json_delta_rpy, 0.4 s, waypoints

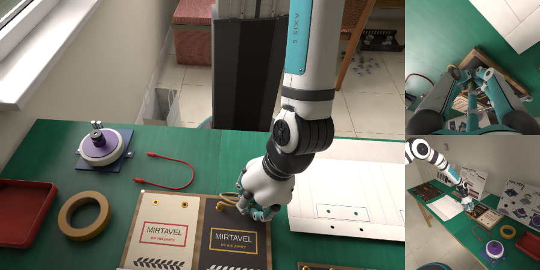R 644 -113 42, -1 -21 -98, 91 -40 7, 6, tips 0 -10 146, 10 -3 146, 6 9 147, -7 9 146, -10 -3 146. Base. Camera 929 -216 615, -66 1 -76, 5 100 -3

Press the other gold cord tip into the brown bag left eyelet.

{"arm": {"position": {"x": -0.3, "y": -1.0, "z": -9.9}, "grip": 0.18, "thumb": {"thumb_x": 0.0, "thumb_y": 26.8, "thumb_z": -19.7}, "index": {"index_x": -35.0, "index_y": 11.3, "index_z": -31.2}, "middle": {"middle_x": -21.5, "middle_y": -30.7, "middle_z": -32.5}, "ring": {"ring_x": 20.6, "ring_y": -29.6, "ring_z": -31.4}, "little": {"little_x": 34.2, "little_y": 11.3, "little_z": -31.4}}, "base": {"forward": 0.1, "left": 0.0, "turn_left": 0.0}}
